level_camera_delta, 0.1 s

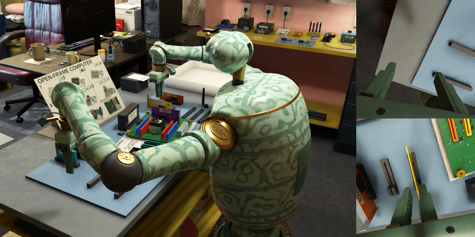R -79 669 1639, 0 100 0, -47 0 -88, 13. L -286 592 908, 0 100 0, 32 0 95, 63. Base. Camera 1595, 1 44 90, 100 -2 0

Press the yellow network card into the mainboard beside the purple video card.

R505516496500500500500 L500500500 B500500500
